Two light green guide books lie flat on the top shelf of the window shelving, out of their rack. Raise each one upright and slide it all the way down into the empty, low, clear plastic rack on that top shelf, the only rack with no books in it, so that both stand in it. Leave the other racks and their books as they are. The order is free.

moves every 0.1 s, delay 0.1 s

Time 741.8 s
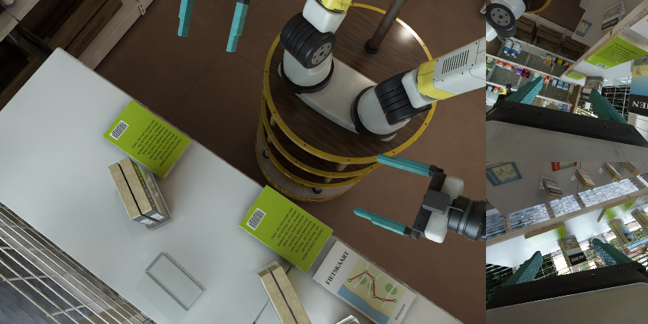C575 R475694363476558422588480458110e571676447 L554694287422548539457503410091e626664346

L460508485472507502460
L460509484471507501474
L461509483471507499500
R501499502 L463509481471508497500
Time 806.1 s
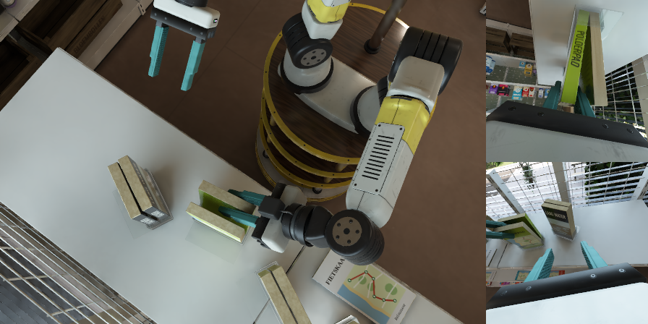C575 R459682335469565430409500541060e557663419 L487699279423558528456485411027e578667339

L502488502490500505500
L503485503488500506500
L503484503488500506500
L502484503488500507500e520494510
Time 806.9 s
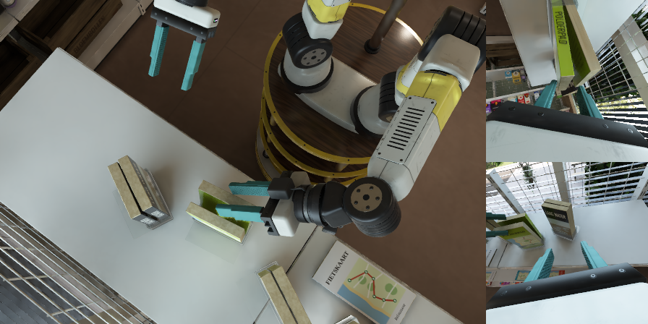C575 R460682335469565430409500541060e557663418 L487689278415552511461453421050e591663345

L495499490498500501500
L496500492499500501500
L499498497499500501500
L504492505
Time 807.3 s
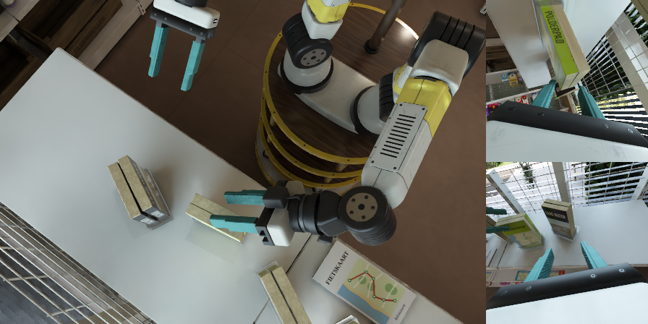C575 R459682335469565430409500541060e557663418 L485689274414551510462450422050e587664344

L507487512
L506490509
hold
hold
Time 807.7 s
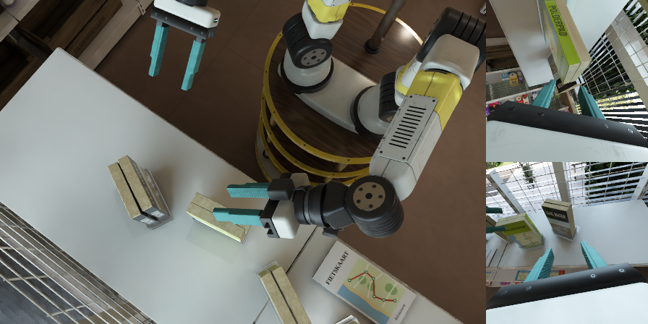C575 R460682335469565430409500541060e557663419 L487685277414551509462450422050e590663345

hold
L501499501
Re498500504
Re495501509
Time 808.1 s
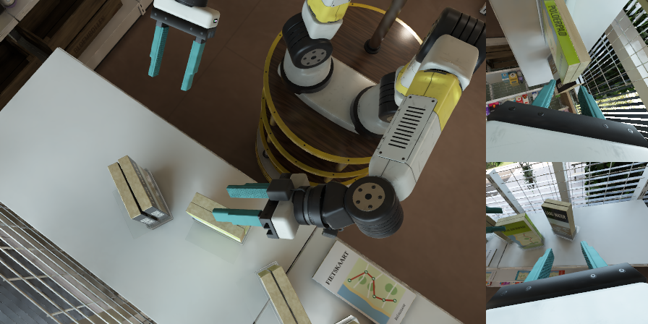C575 R459682335469565430409500541060e557663418 L486685276414551509462450422050e590663345

Re493501512
Re493501512
Re492501512
R502502498500500500520e493501512 L505499501
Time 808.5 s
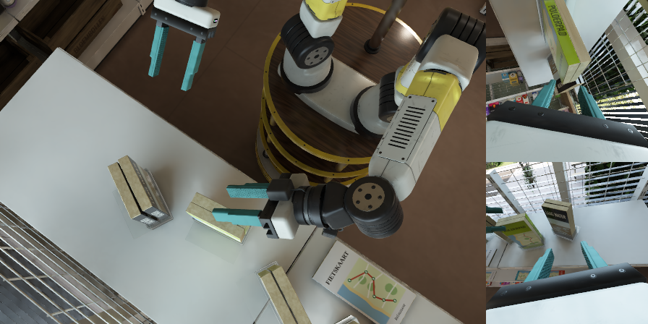C575 R459682335469564430409500541060e555664423 L486685276414551509462450422050e590663345

R506508492e497502510 L516498501499499498500
R511515484499501501500 L529497499498497496500
R516523476498501501500 L542495496497496495500
R520529470 L550495492497495494500
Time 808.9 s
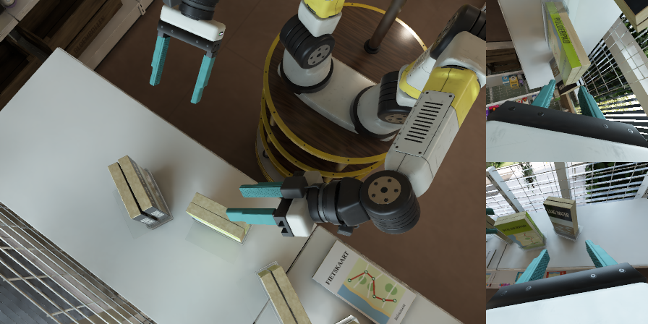C575 R462688330468564430409500542080e554664427 L495684276416554506462450422050e597662345

R521531467499500501500 L552495488497495494500
R521531467498500501500 L551495484496495493500
R520531468498501501500 L549495481496495493500e532507491
R520531469498501501500 L548495480496495493500e524506494
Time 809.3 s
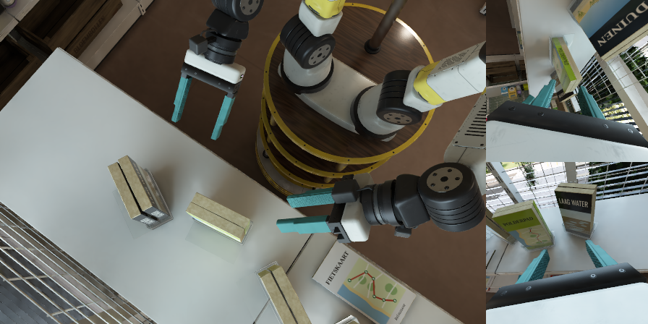C575 R472702315467562429409500542080e555665427 L517682270421562496463449422050e620664341

R520532468 L549496480496494493500
R520532468498500501500 L550495481495494493500
R520531469 L550495482495495493500
R520531469498500501500 L549495483496495493500
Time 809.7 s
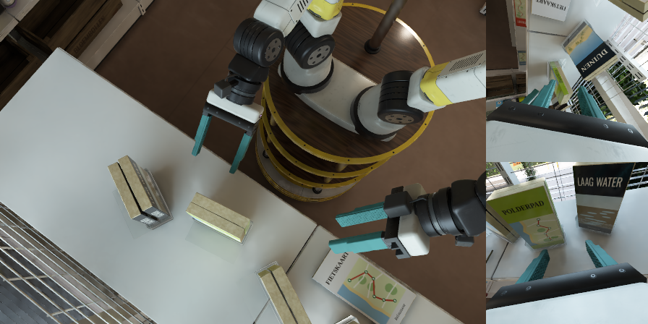C575 R481716300466560428410500543080e554663423 L540680261429569486465448422050e631666340

R519531468 L549495483496495493500e509503501
R518529471498501500500 L545495484496495493500e507502500
R514522479 L536496487497496494500
R508513487499500500500 L525497492498497496500
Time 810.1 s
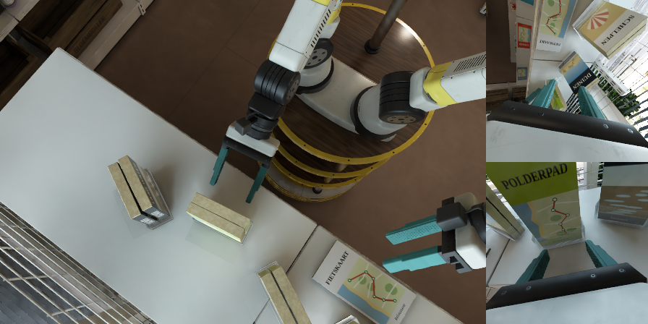C575 R489729287464558427410500544080e552662413 L561678254437574476466447422050e636668341

R503505495 L511498497
hold
hold
hold
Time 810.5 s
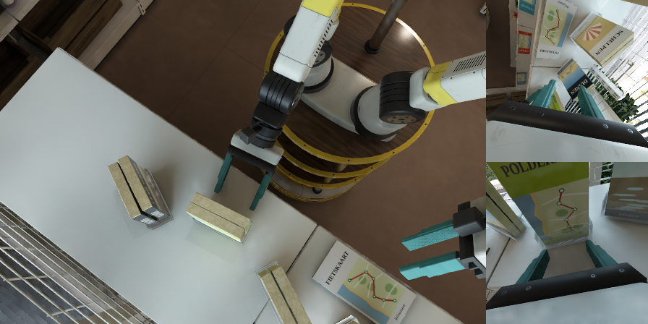C575 R491732284464558426410500544080e551661409 L565678252439575474466447422050e636668341

hold
hold
R499499502
L499500503
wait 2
R497499497
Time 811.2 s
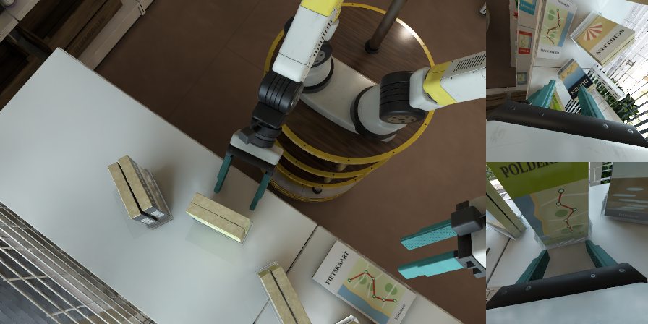C575 R491732285465558426410500544080e551661409 L565678252440575474466447422050e636668342

R494499492
R494499492
R495499493
R496499494 L500499502
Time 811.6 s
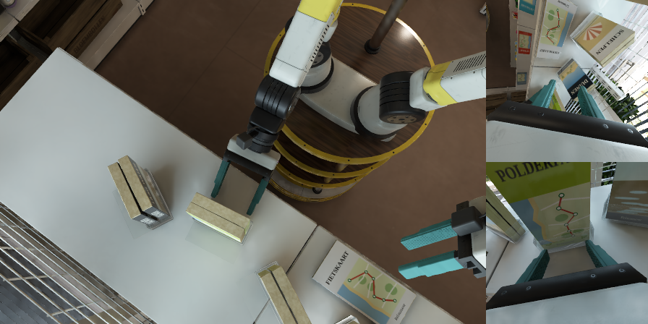C575 R489732281465558426410500544080e549661406 L565678252440575474466447422050e636668342

R495499494500501501500
R493499493500502501500
R492499491499502500500
R490499488499503500500
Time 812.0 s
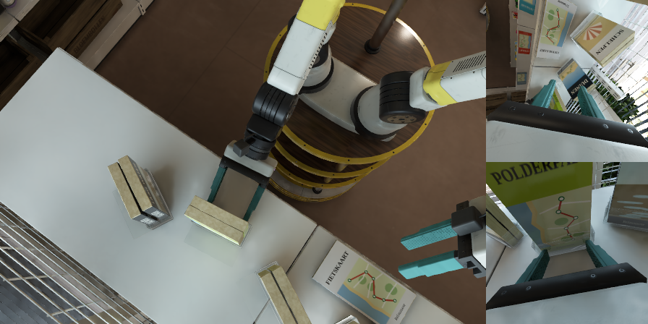C575 R487732278463558427411500545080e549661401 L565678252440575474466447422050e636668342

R488499486500503500500
R487498484500503500500
R486498483500504500500
R485499482500504500500
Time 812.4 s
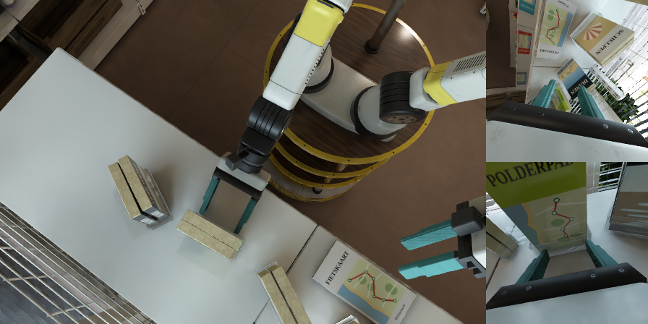C575 R482732271460557429413500549080e548662392 L565678252440575474466447422050e636668342

R485500481499504500500
R484499480499504500500
R484499480500504500500
R485499481500504500500
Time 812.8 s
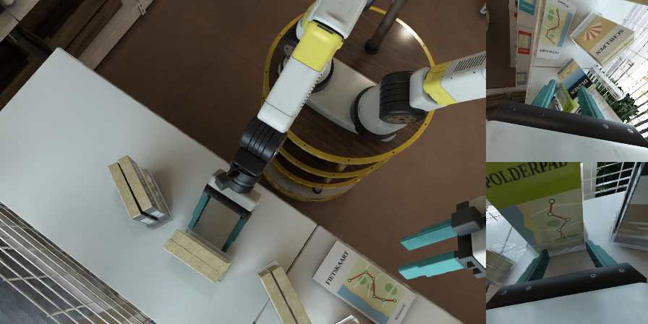C575 R475732261455557431416500555080e549664379 L565678252440575474466447422050e636668342

R486499482500504500500
R487499484499503500500
R488499487499503500500
R490498489
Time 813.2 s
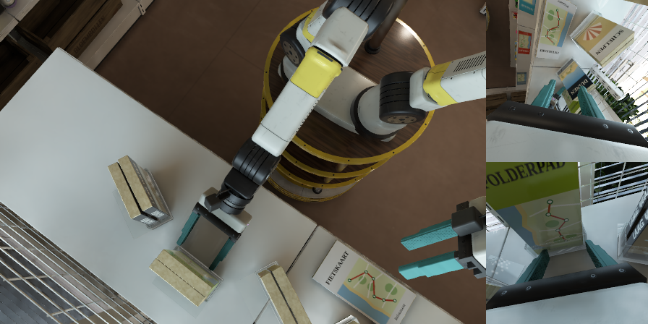C575 R469732252452558434419500559080e549668367 L565678252439575474466447422050e636668342

R492499491500502500500
R494499495
R496499497
R497499499
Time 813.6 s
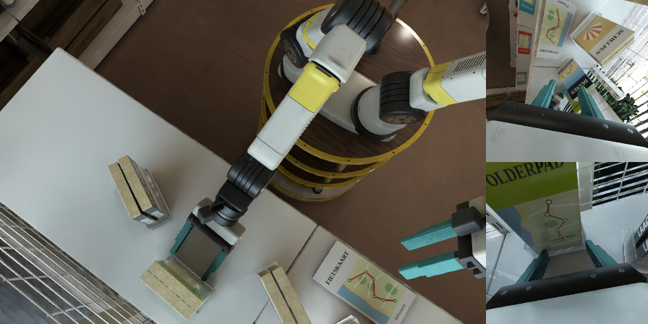C575 R466732247450558436421500562080e549671361 L565678252439575474466447422050e636668342

hold
hold
hold
R508496511
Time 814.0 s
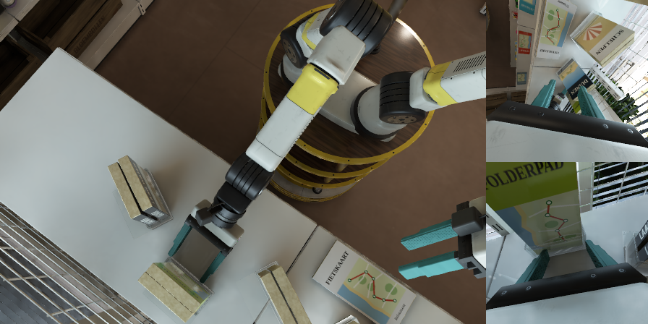C575 R465732247450558436421500562080e549671361 L565678252439575474466447422050e636668342

R517492521
R523486529
R526480534
R528476536500501500500
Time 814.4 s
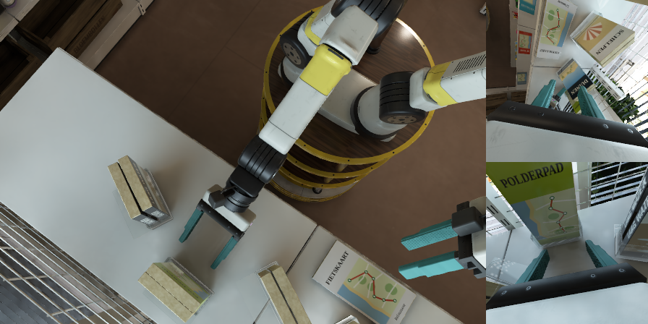C575 R473727256450557435421500562080e554668369 L565678252439575475466447422050e636668342

R529473536
R528471535e530499534
R524472532
R518477524
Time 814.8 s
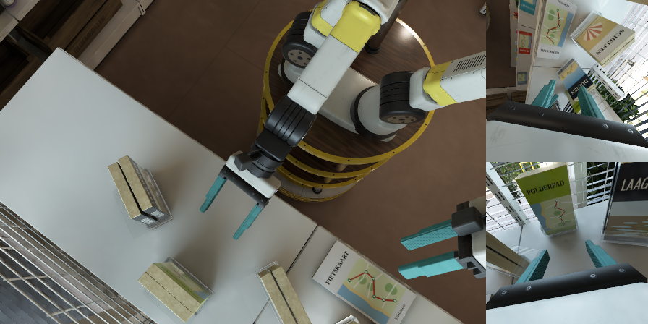C575 R485715271450557435421501562080e566665387 L565678252439575475466447422050e636668341

R512484517
R506491510
hold
hold
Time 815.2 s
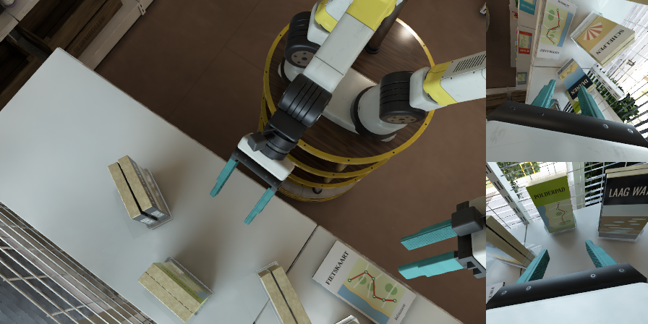C575 R489710277449557436422500562080e572666395 L565678252439575475466447422050e636667341

hold
hold
hold
hold
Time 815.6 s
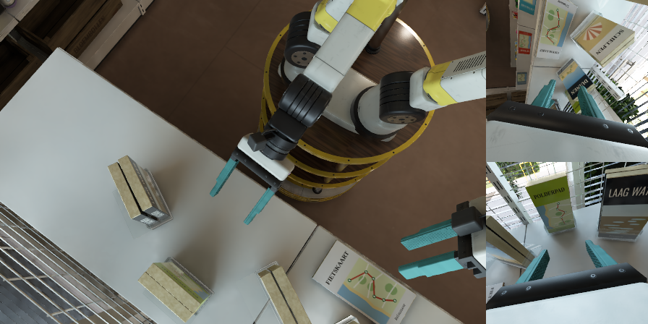C575 R489710277449557436422500562080e572666394 L565678252439575474466447422050e636668342

hold
hold
hold
hold
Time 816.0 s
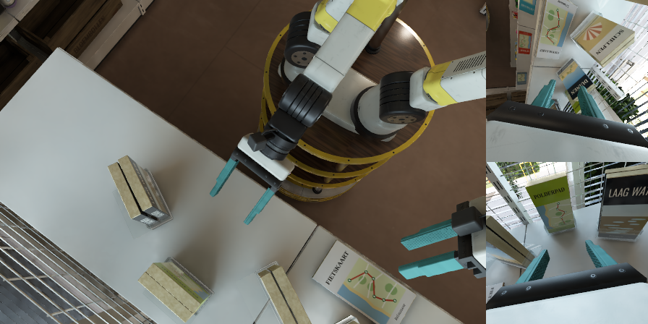C575 R489710277449557436422500562080e572666394 L565678252439575474466447422050e636668342

done
